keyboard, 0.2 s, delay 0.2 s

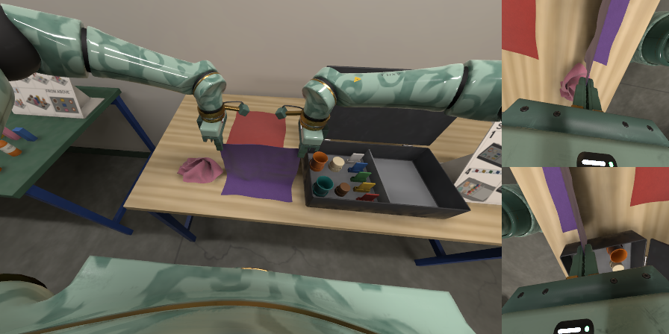R 161 414 345, 1 100 -1, 11 1 99, 2. L -102 413 373, 0 100 -1, -11 -1 -99, 2. Base. Head 5 55. Camera 606, 0 82 57, 100 0 0

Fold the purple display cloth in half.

R> d1 f11 w13 x2 L> d1 f11 w13 x2
